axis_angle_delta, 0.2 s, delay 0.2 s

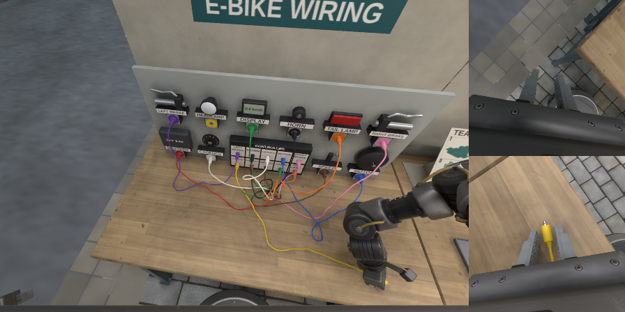R 238 -472 817, -27 -52 -81, -88 47 0, 28. L 177 550 944, 40 17 -90, 39 -92 0, 28. Base. Head 0 52. Camera 125 0 1596, 62 0 -78, 0 -100 0

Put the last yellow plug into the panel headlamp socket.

right position: 0.0 0.0 0.1; gripper: 0.0
left position: 0.0 0.0 0.0
base: 0.0 0.0 0.0
head: 0.0 0.1
